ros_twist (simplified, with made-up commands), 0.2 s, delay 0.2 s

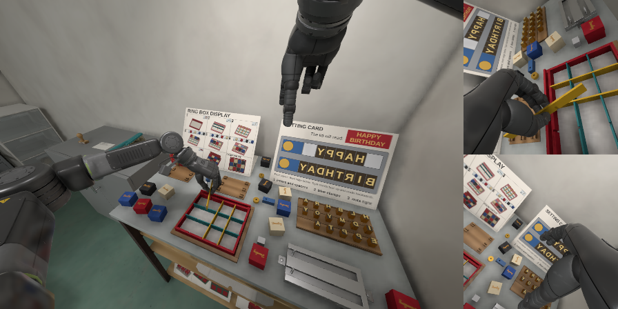R 437 -3 439, 0 0 -100, 100 0 0, 96, tips 15 -12 123, 24 105 124, 6 106 125, -10 40 66, -21 39 59. L 478 210 104, 1 -5 -100, -18 98 -5, 0, tips 15 -39 124, 23 -53 125, 6 -52 125, -10 -43 56, -22 -41 51. Base. Head 15 31. Camera 116 25 543, 79 22 -58, 26 -97 -2

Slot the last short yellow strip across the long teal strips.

right_twist: {linear: {x: 0.000, y: 0.000, z: 0.000}, angular: {x: 0.00, y: 0.00, z: 0.00}}
right_gripper: {position: 0.096}
right_thumb: {thumb_x: 0.000, thumb_y: 0.000, thumb_z: 0.000}
right_index: {index_x: 0.000, index_y: 0.000, index_z: 0.000}
right_middle: {middle_x: 0.000, middle_y: 0.000, middle_z: 0.000}
right_ring: {ring_x: 0.000, ring_y: 0.000, ring_z: 0.000}
right_little: {little_x: 0.000, little_y: 0.000, little_z: 0.000}
left_twist: {linear: {x: -0.060, y: 0.024, z: -0.017}, angular: {x: 0.01, y: -0.02, z: -0.63}}
left_gripper: {position: 0.000}
left_thumb: {thumb_x: 0.000, thumb_y: 0.000, thumb_z: 0.000}
left_index: {index_x: 0.000, index_y: 0.000, index_z: 0.000}
left_middle: {middle_x: 0.000, middle_y: 0.000, middle_z: 0.000}
left_ring: {ring_x: 0.000, ring_y: 0.000, ring_z: 0.000}
left_little: {little_x: 0.000, little_y: 0.000, little_z: 0.000}
cmd_vel: {linear: {x: 0.000, y: 0.000}, angular: {z: 0.00}}
head: {pan: 0.00, tilt: 0.00}
